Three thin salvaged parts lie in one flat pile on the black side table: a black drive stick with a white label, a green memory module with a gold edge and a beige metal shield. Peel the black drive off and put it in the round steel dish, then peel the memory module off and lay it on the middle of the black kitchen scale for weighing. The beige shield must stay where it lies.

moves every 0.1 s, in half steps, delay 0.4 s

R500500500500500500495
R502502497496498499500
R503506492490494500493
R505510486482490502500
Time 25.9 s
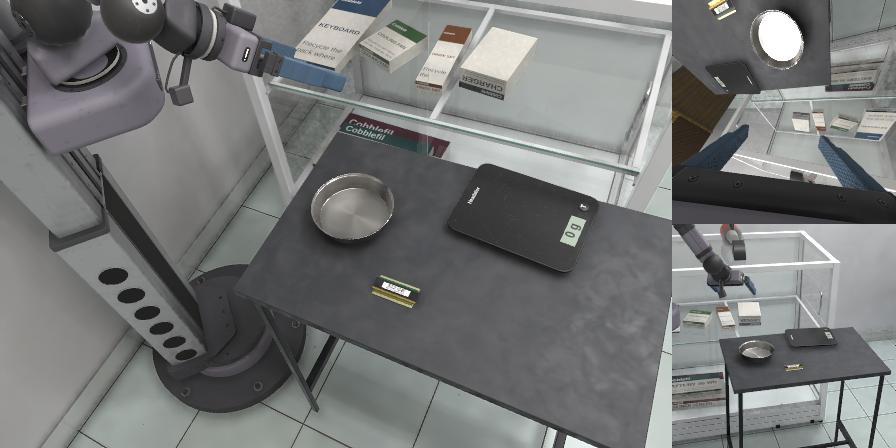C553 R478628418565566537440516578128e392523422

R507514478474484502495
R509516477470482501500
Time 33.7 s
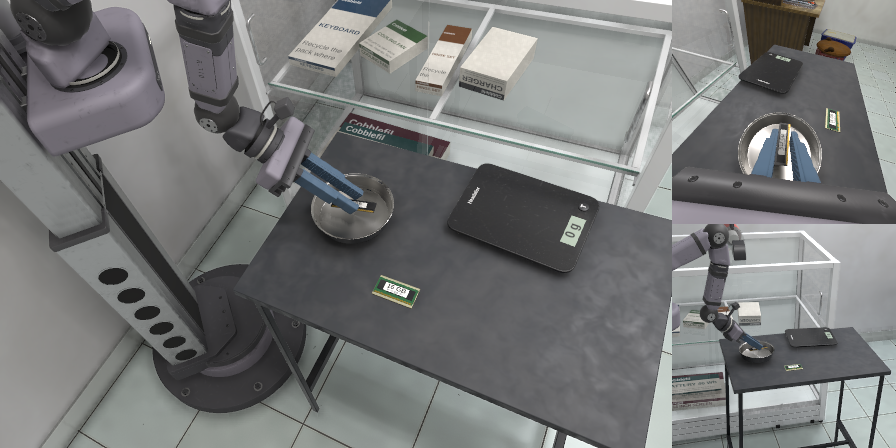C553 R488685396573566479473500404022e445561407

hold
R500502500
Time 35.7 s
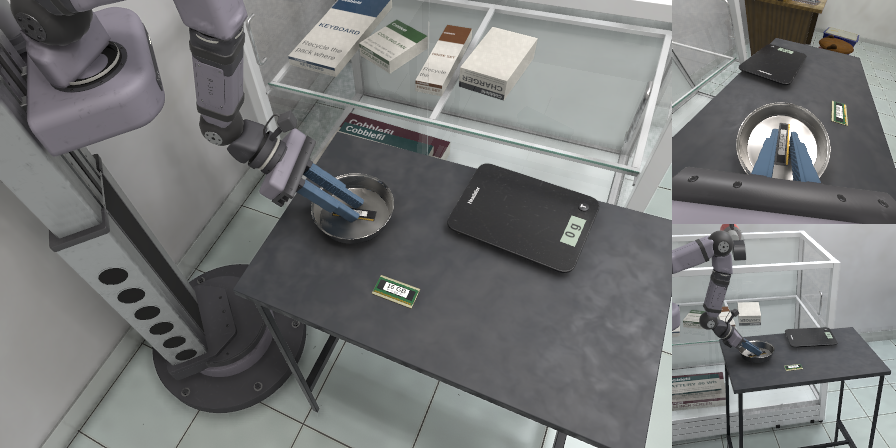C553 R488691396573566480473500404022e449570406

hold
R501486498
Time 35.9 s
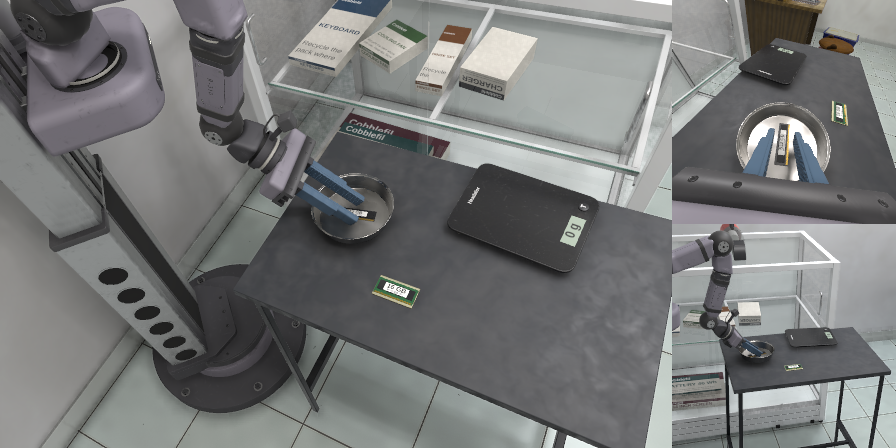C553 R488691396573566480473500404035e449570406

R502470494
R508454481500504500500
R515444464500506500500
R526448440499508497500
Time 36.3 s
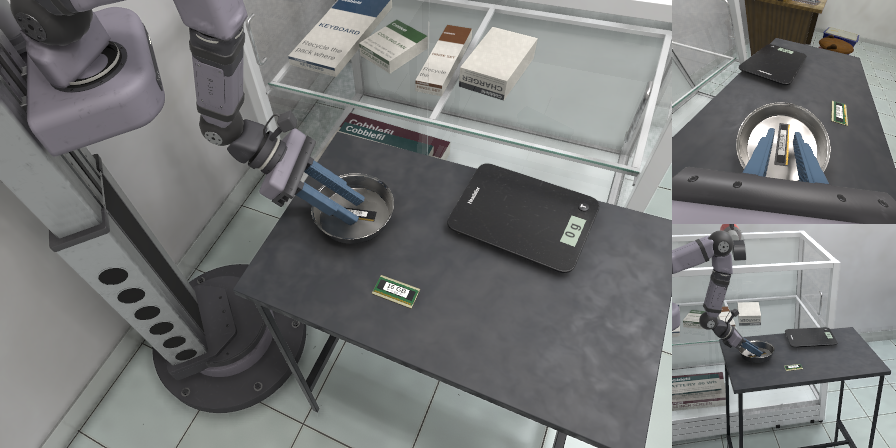C553 R488691396573566480473500404035e449570406

R535462417499510497500
R541486405499514497500
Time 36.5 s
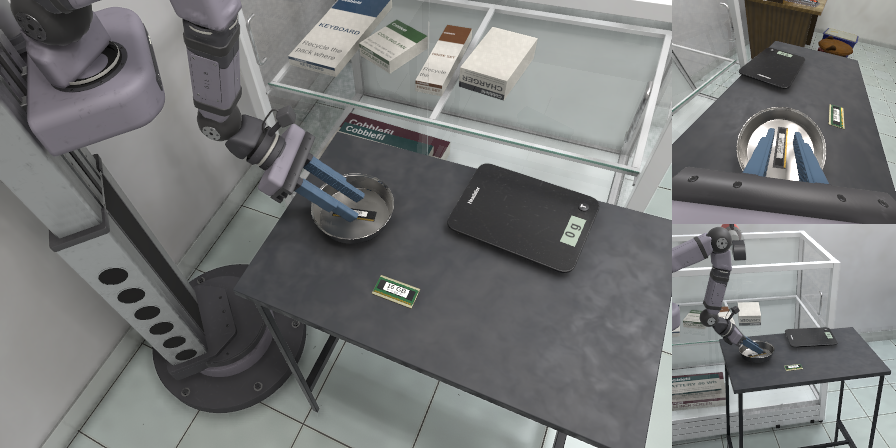C553 R488687395573566480473500404035e447566406

R542506403498514496500
R540526406498514496500
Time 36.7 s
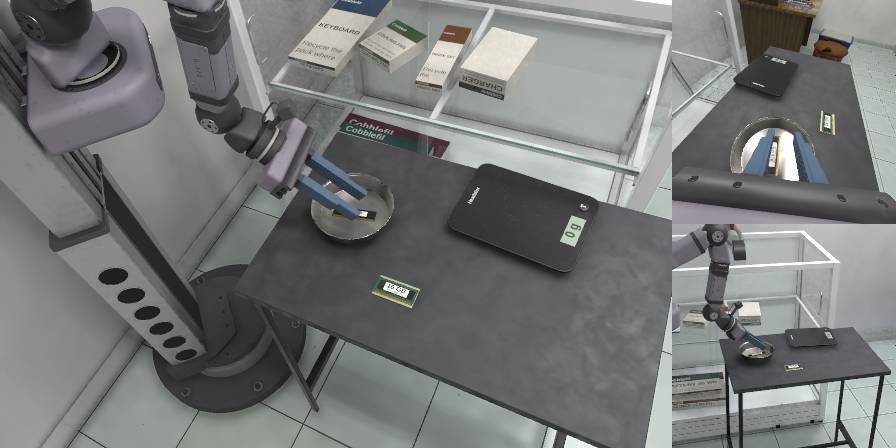C553 R490680390572565478470500404035e443559405

R535540413499512497500
R526550433498510499500
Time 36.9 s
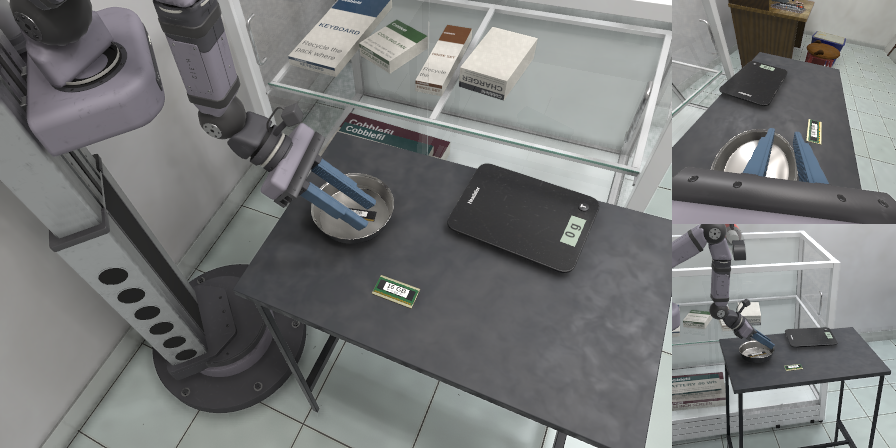C553 R494677380572564474466500406035e439555402

R518552456498506499500
R509540480
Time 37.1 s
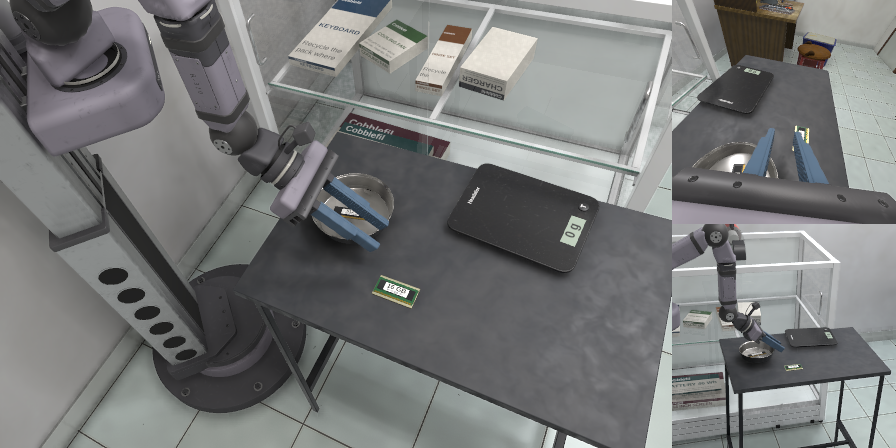C553 R499678370572563470461500408035e438557398

R502524494
R500510500500502500500
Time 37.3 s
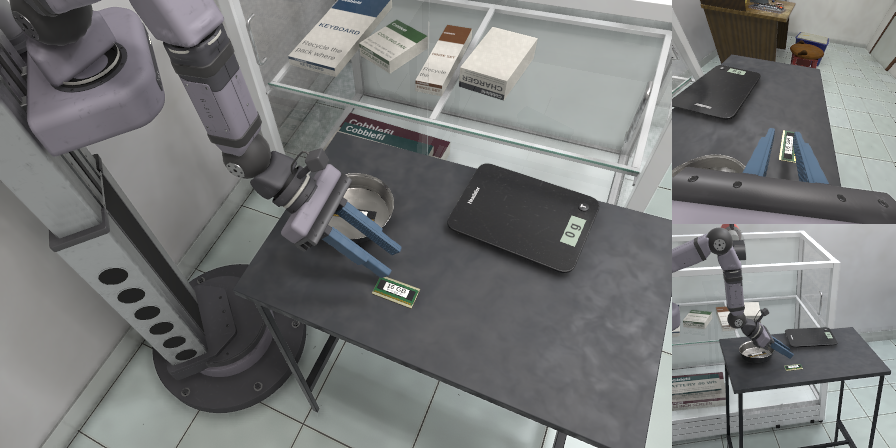C553 R502683360571563467458500409035e439563393

hold
hold
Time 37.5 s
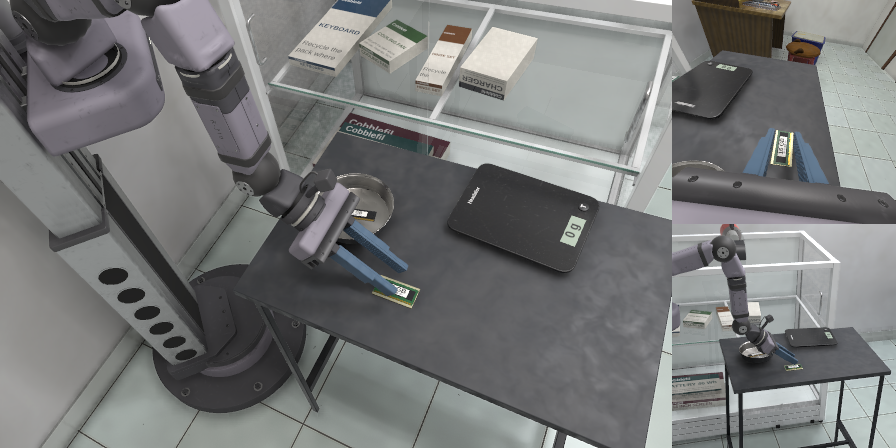C553 R504689356570562466456500410035e441569390

R500500500
R500500500
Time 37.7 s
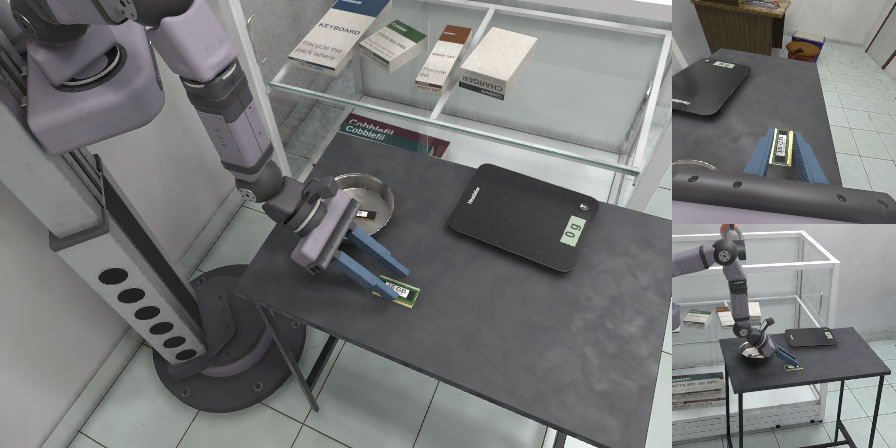C553 R504691356570562465456500410035e441572389

R500504500
R499508502
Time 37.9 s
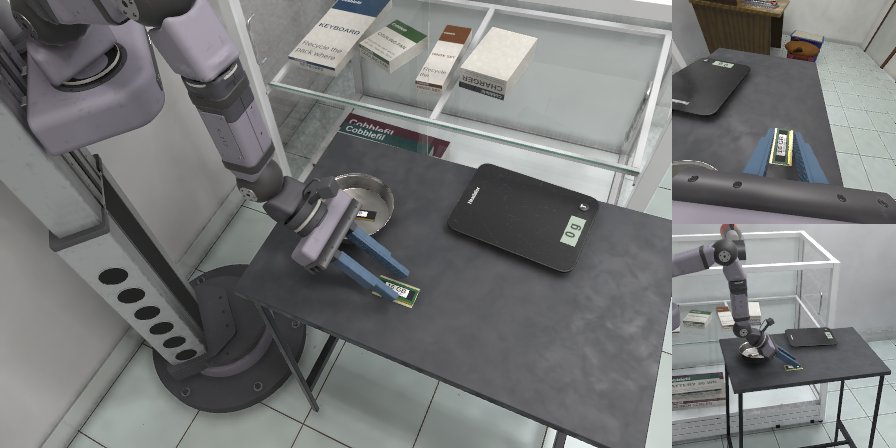C553 R504691356570562465455500411035e442572389

R500510500
R500510500
R500508500
R500508500
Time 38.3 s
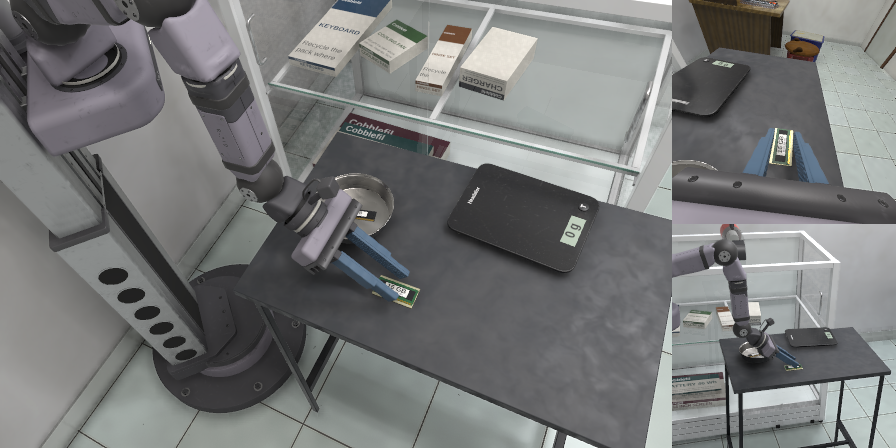C553 R504691356570562465455500411035e442573389

R500506500
R500500500
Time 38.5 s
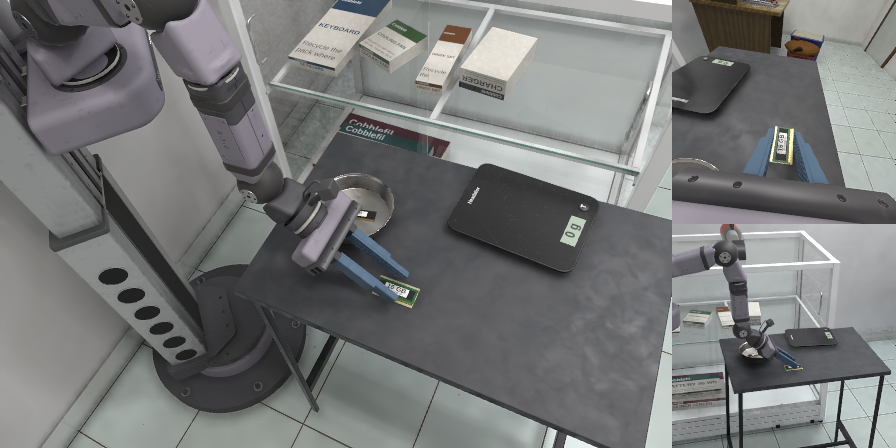C553 R504692356570562465455500411035e442574389

hold
hold
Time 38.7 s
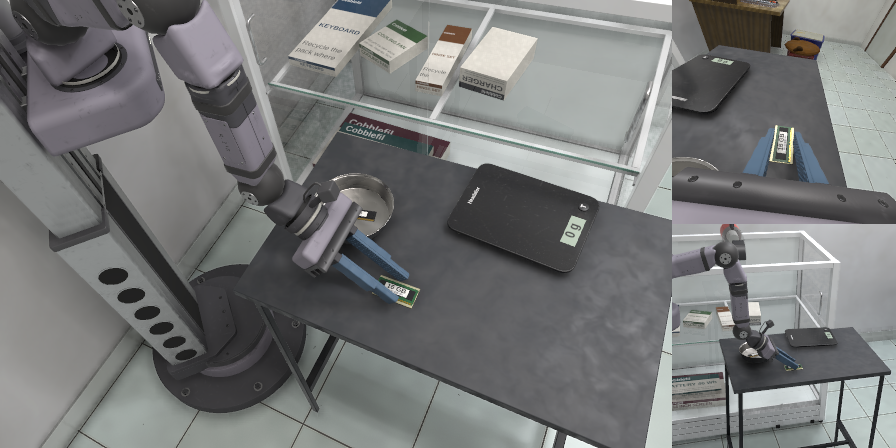C553 R504693356570562465455500411035e442574389

hold
hold
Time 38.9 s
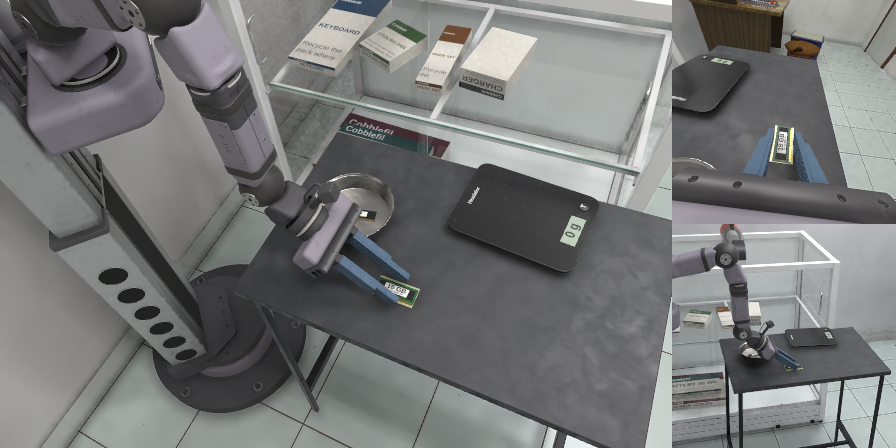C553 R504694356570562465455500411035e442575389

hold
R499500502500500500493
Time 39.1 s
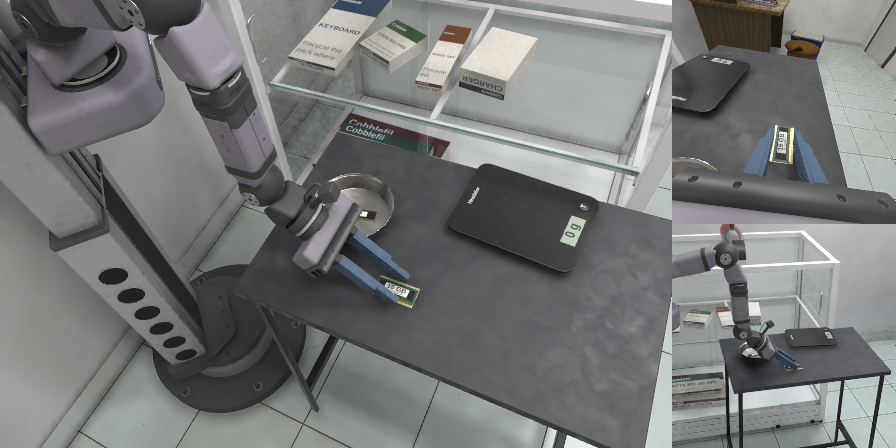C553 R504694356570562465455500411035e442575389

hold
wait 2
R503488502
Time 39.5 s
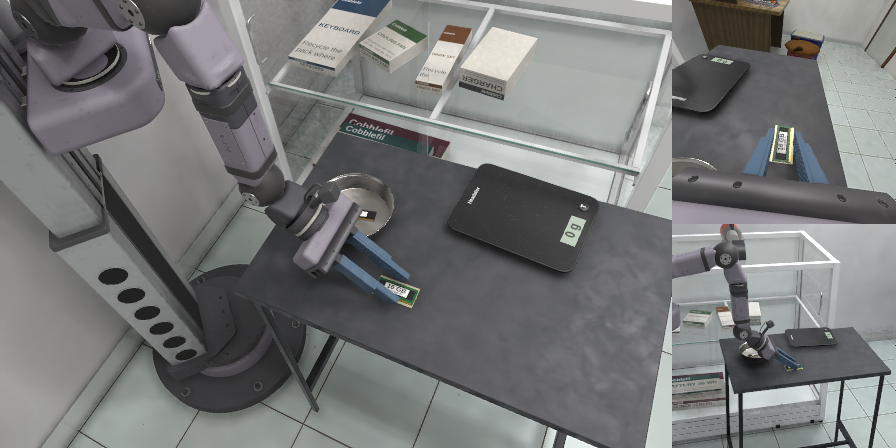C553 R504694356570562465455500411032e442575389

R511474505500498500500
R529464518500494500500
R549462531500492500500
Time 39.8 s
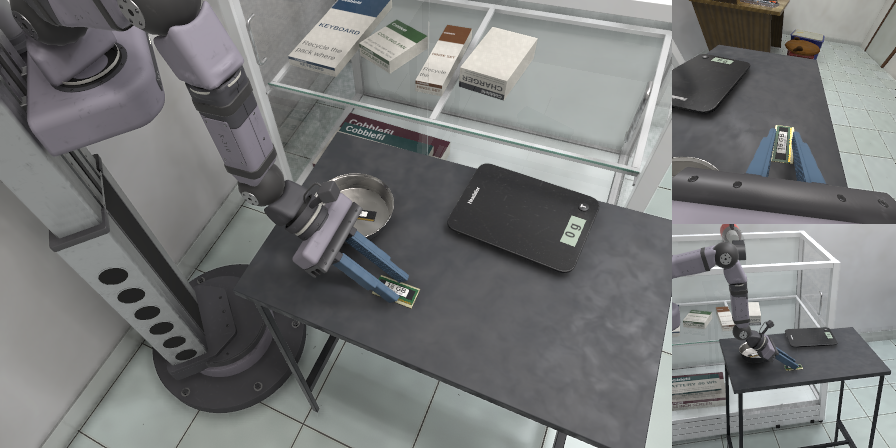C553 R504694356570562465455500411030e442575389

R570466543500490500500
R583474552500488500500
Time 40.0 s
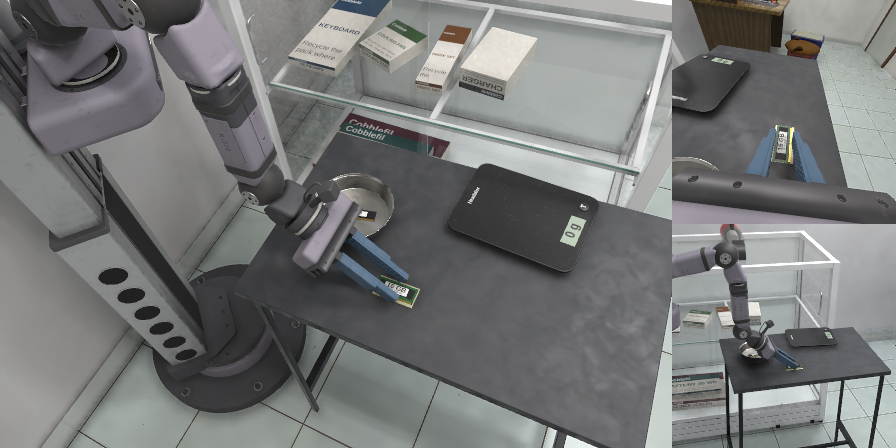C553 R504693356570562465455500411030e442574389

R588482555500486500500
R588488555500486500500
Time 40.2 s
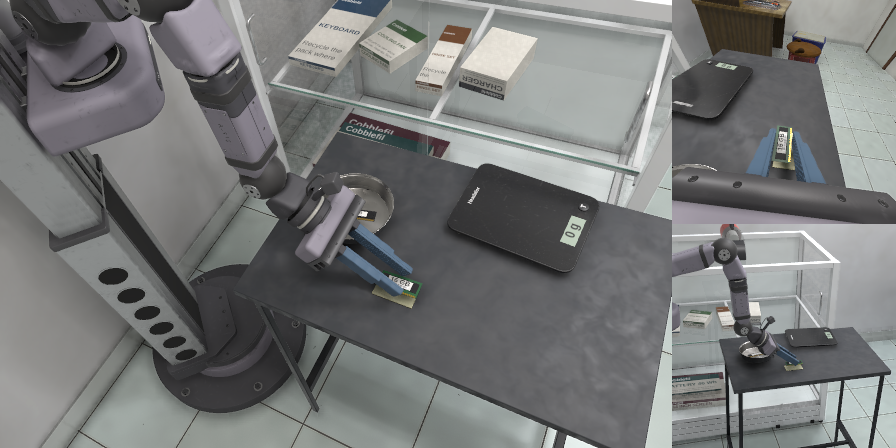C553 R507689358571562467457500410030e442571391

R588496555500486500500
R590498557500486500500
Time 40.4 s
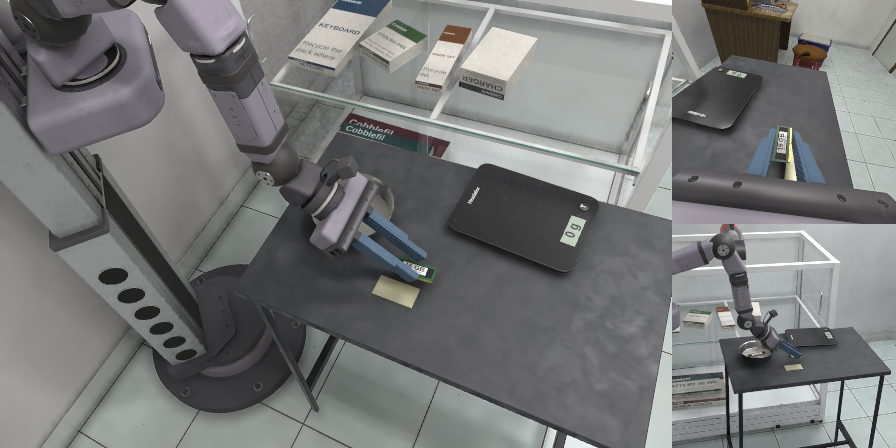C553 R515685363572562469461500408030e444568396

R588504555500486500500
R586508554501486498500
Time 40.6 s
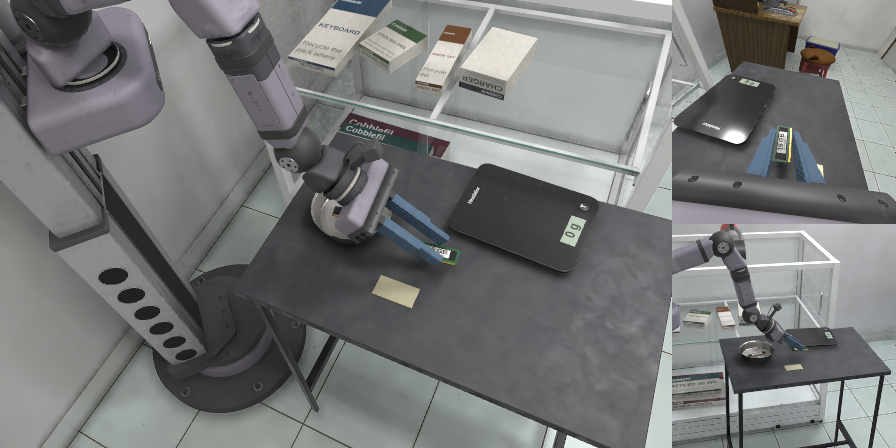C553 R525683369573562473465500406030e446568400

R577514548501488498500
R562516540500490500500
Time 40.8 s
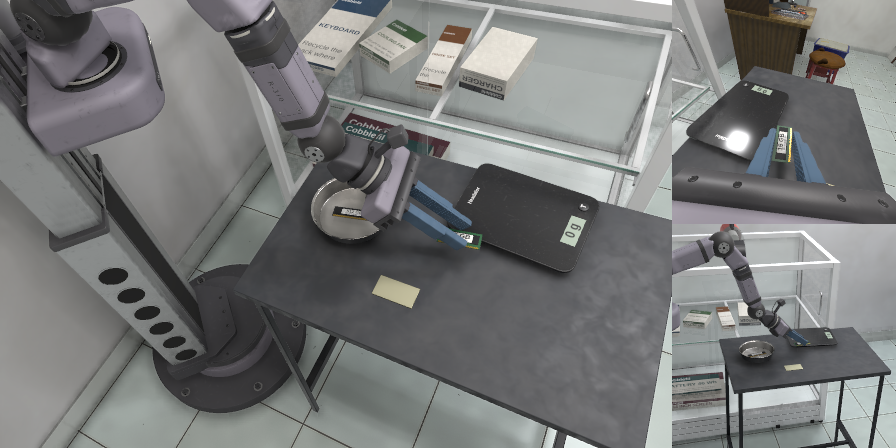C553 R535682375575562477470500405030e449570404

R541518528500492500500
R521518515
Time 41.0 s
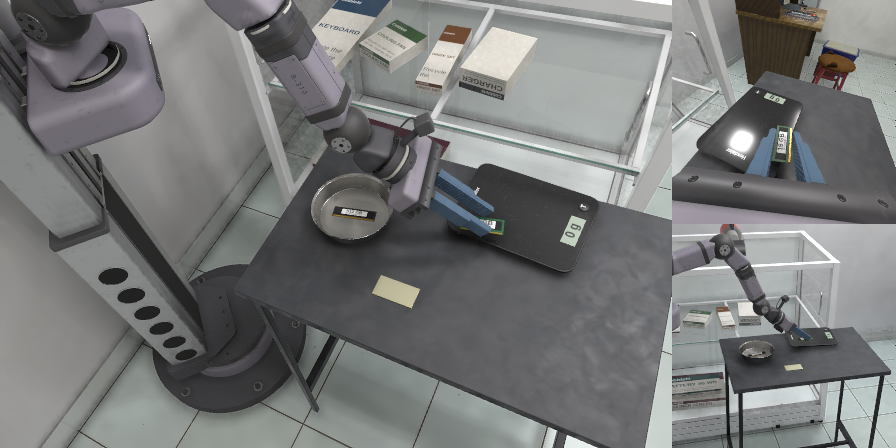C553 R544682381576562480475500403030e451574407

R508512506
hold
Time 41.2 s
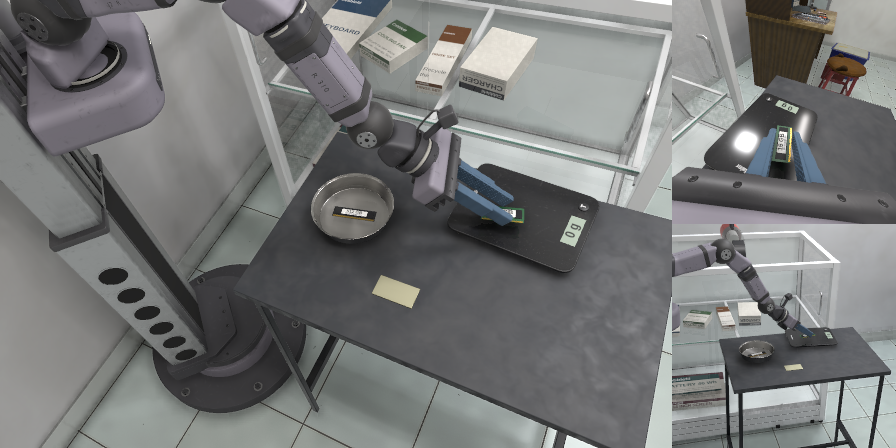C553 R553684386577562484480500402030e453580410

R500500500
hold
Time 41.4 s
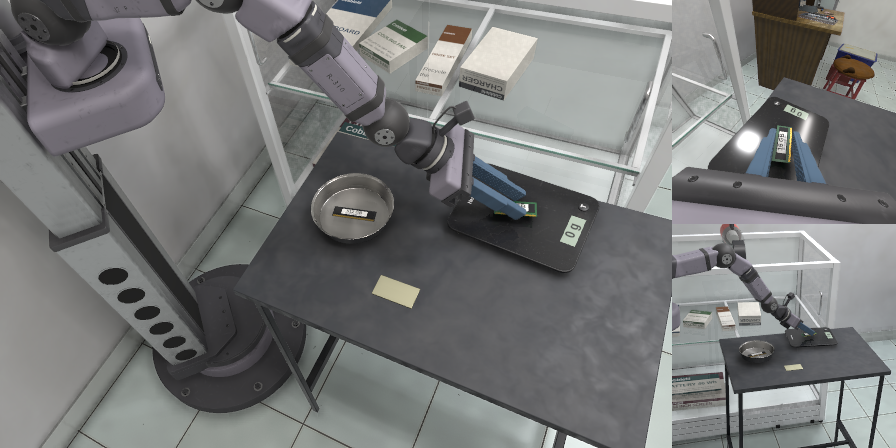C553 R558686390577562486483500402030e455584411

hold
R500504500
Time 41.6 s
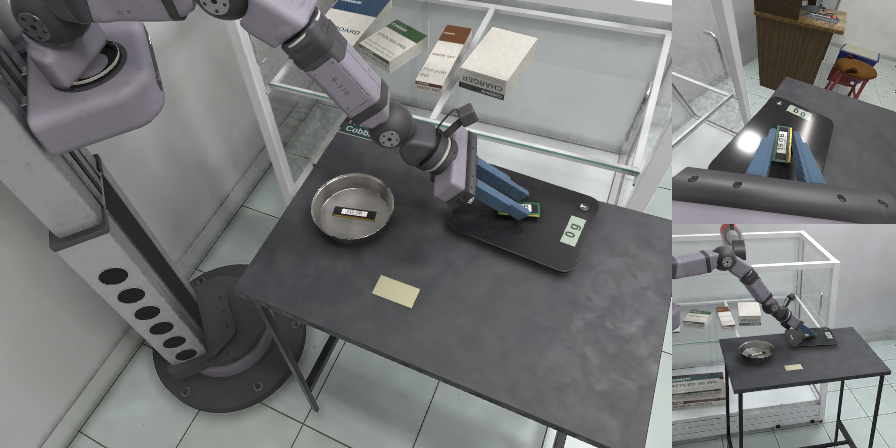C553 R560687390577562487483500401030e455586412

R500508500
R500510500
R500508500
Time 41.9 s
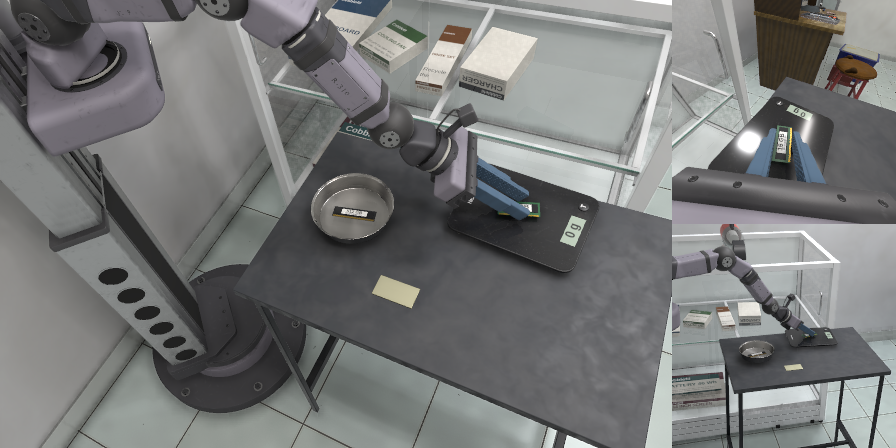C553 R560687390577562487483500401030e455586412

R500508500
R500508500
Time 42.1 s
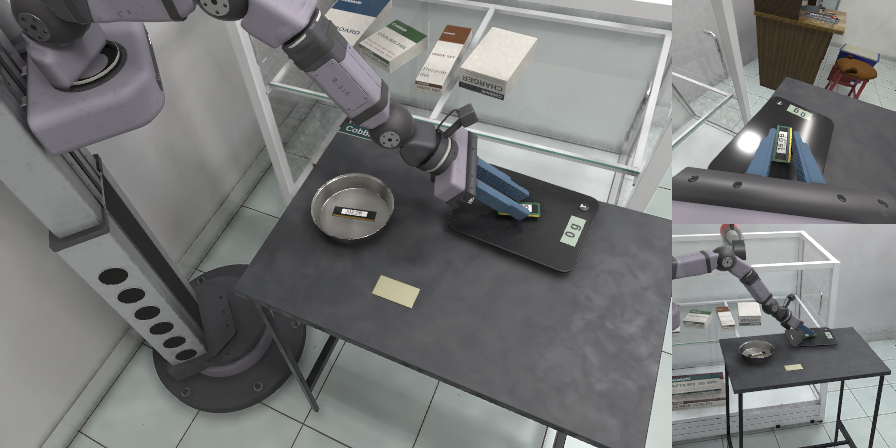C553 R560687390577562487483500401030e455587412

R500508500
R500500500
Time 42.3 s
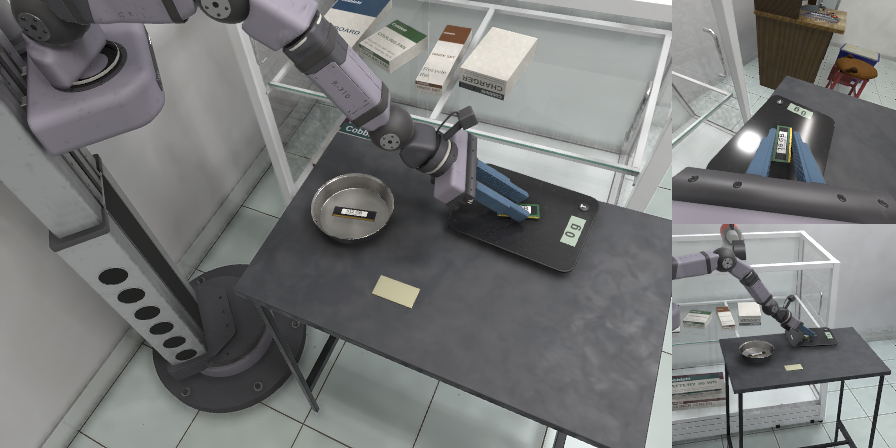C553 R560689390577562487483500401030e455588412

hold
hold
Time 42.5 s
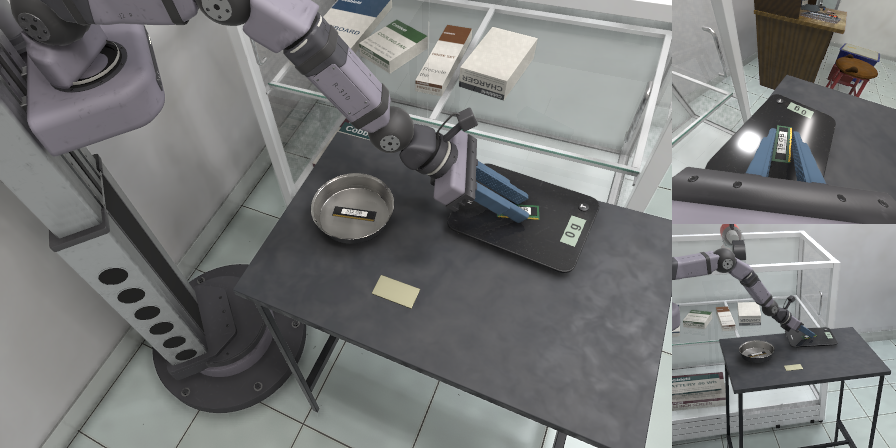C553 R560689390577562487483500401030e456588412

hold
hold
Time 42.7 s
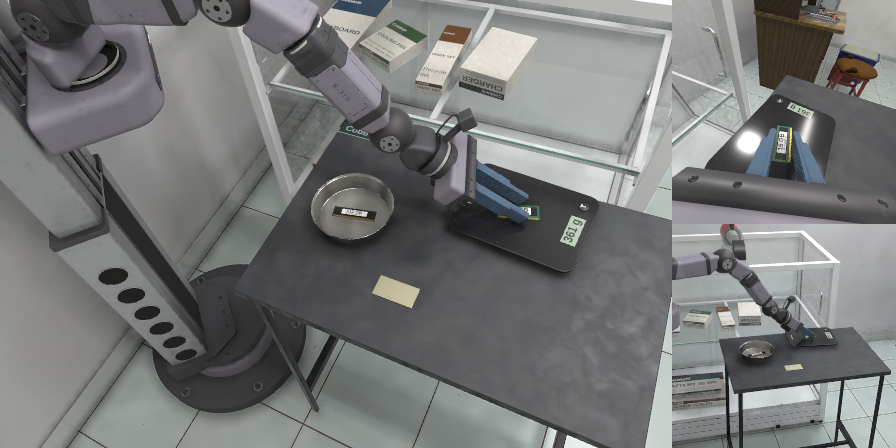C553 R560689390577562487483500401030e456589412

hold
R500500500500500500510
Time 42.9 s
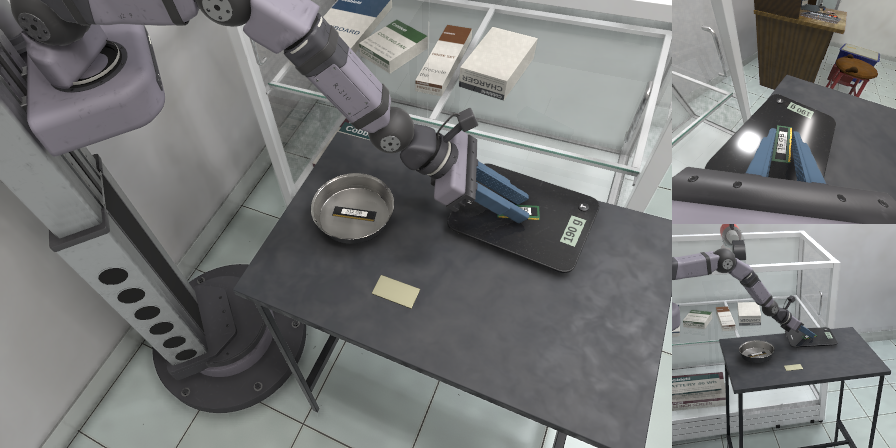C553 R560689390577562487483500401030e456588412

hold
hold
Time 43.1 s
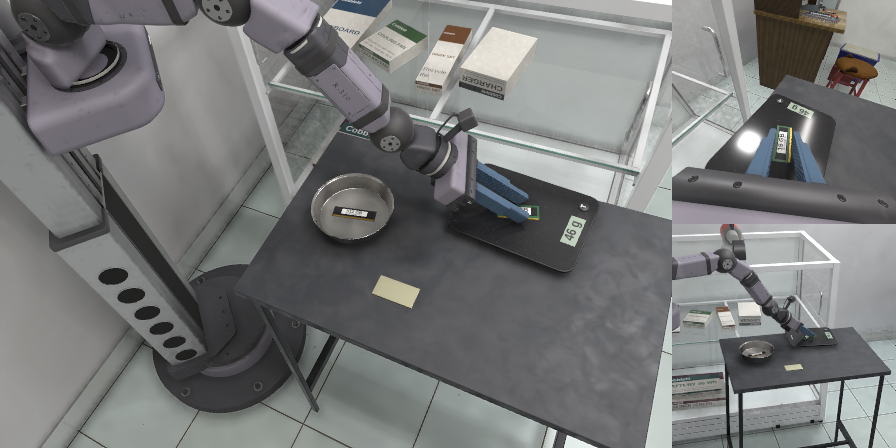C553 R560689390577562487483500401030e456588412

hold
hold
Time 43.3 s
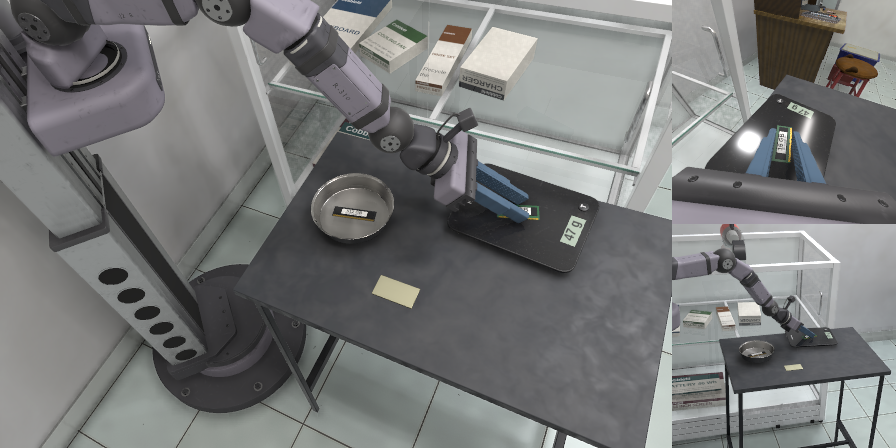C553 R560689390577562487483500401030e456588412

hold
R498484499500500500513
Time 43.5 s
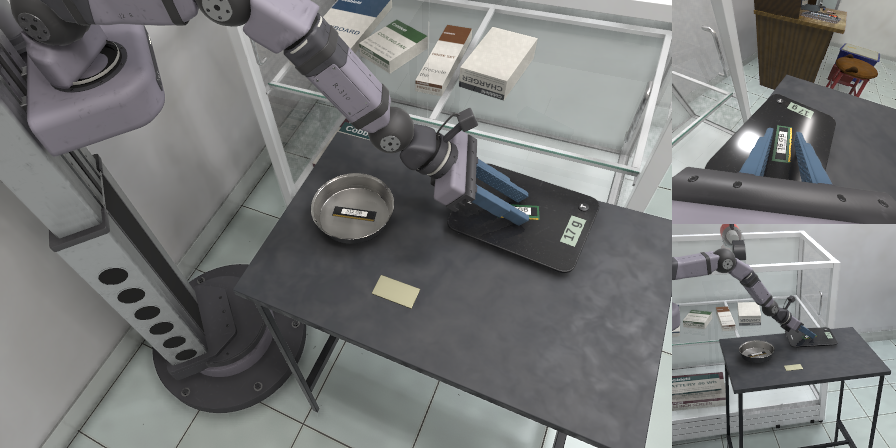C553 R560689390577562487483500401040e456588412

R496462499500500500527
R489432502
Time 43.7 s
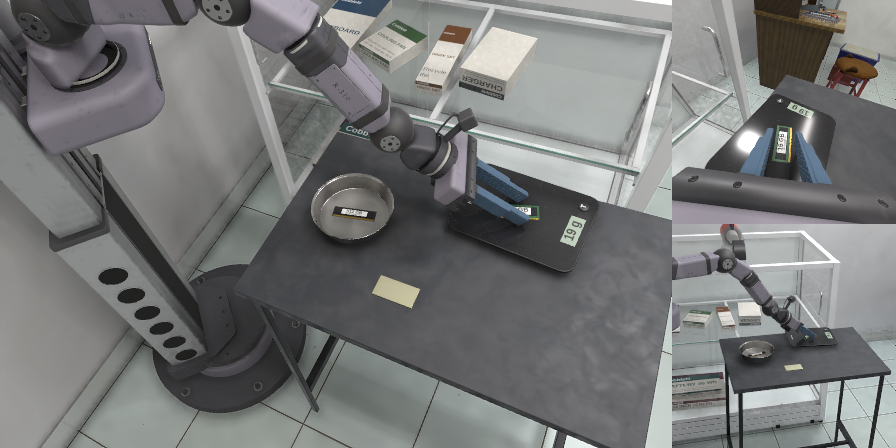C553 R560689390577562487483500401040e456588412

R478416504500500500513
R475426505
